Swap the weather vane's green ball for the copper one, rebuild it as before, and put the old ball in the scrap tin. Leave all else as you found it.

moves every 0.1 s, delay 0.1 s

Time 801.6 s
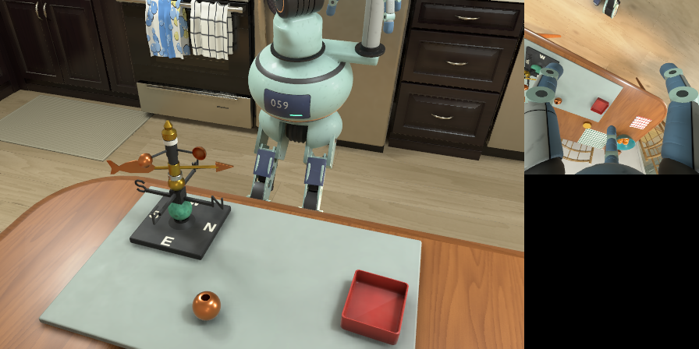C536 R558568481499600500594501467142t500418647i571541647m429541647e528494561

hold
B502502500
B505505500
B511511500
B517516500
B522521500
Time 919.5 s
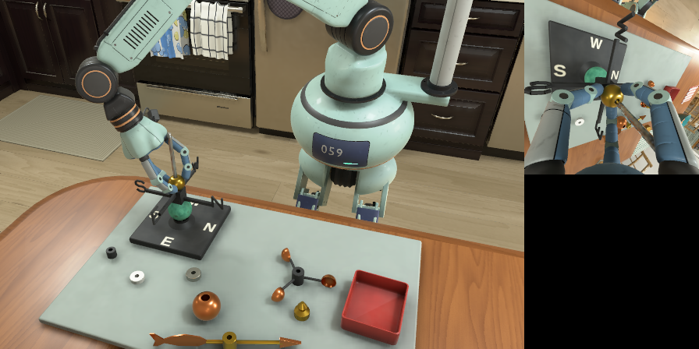C536 R457642442546589497573460445030t500478646i520511647m480511647e493536475

Rt500520490
hold
R500495500
R500488500
R500476500
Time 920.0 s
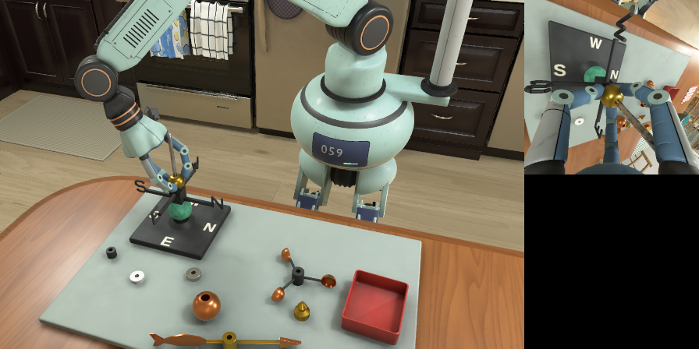C536 R457640442546589497573460445028t500479646i519511646m480511646e493536475

R500465500
R500455500
R500450500
R500449500
R501450500
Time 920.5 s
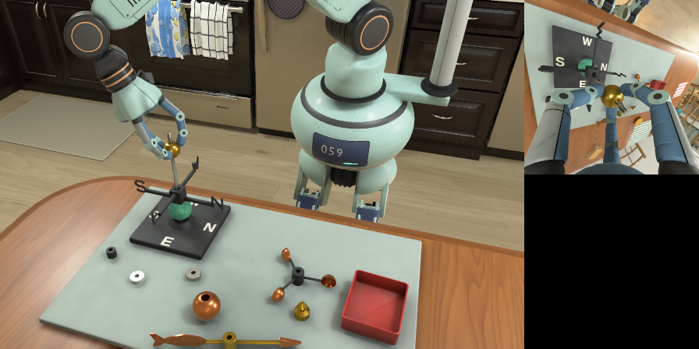C536 R458618442546589497573460445028t500479646i519511646m480511646e499527478

R504459499
R509469499500499499500
R520485498500497499500
R529499497500496500500
R532515496500495500500
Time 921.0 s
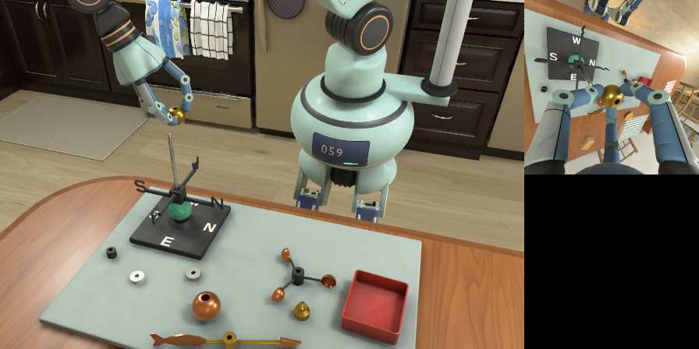C536 R464602441546589498574460446028t500479646i519511646m480511646e506518481

R531528496500494500500
R531537496500494500500
R530539497500494500500
R531541497500494500500
R530541497500494500500
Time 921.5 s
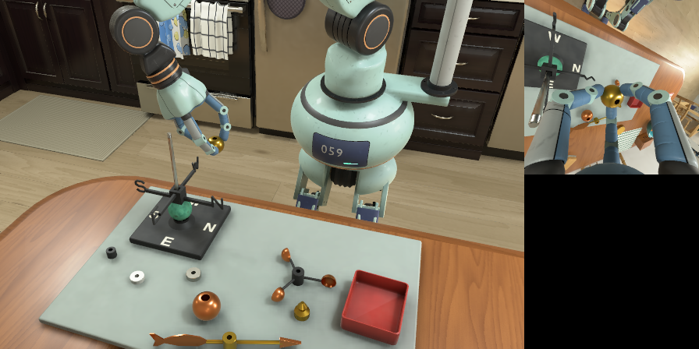C536 R481619440546589503580460455028t500479646i519511646m480511646e513515477

R530541497500494500500
R531541497500494500500
R531541496500494500500m528487483
R531542496500494500500
R529540497500494500500
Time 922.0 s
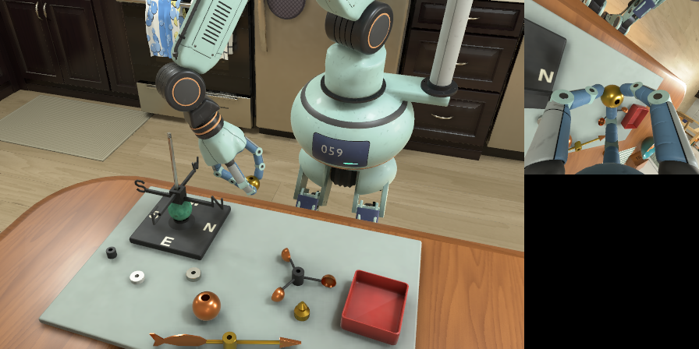C536 R498643438546588509584460465028t500479646i519511646m480511646e513520469

R529540497500494500500
R525541498500495501500
R517538499500497501500
R508530499
R502521499
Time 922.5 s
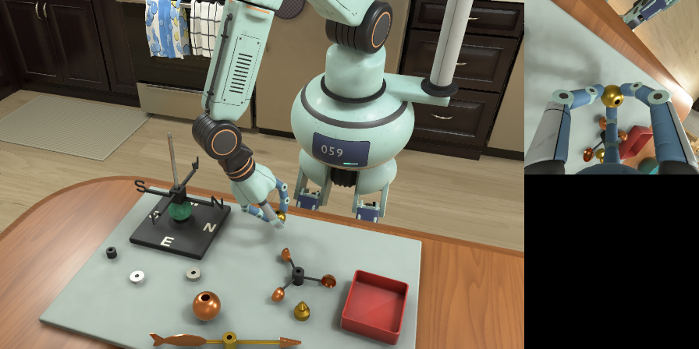C536 R511664437545589513587460472028t500479646i519511646m480511646e512531458

R500513500
R500506501
R500502500
hold
hold
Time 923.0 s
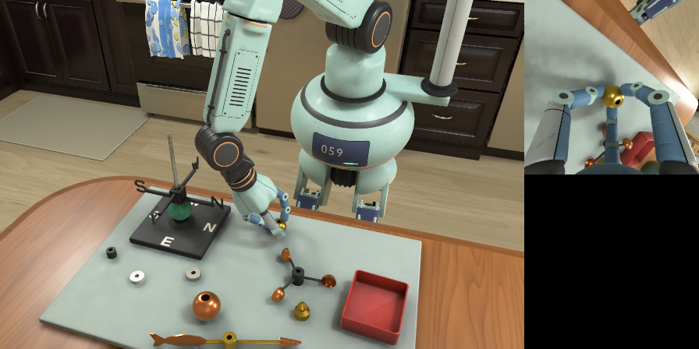C536 R511669437544589513588460472028t500480645i519512646m481512646e511536455

R500500500t500509496i486492493m515492493
Rt500499500i499500500m501500500
R500499500t500498500i502501500m498501500
R500498500t500496500i503501500m497502500
R500493500t500489500i509504499m492504499
R500487500t500486501i510506500m490505500
R500485500t500490501i508504500m492504500
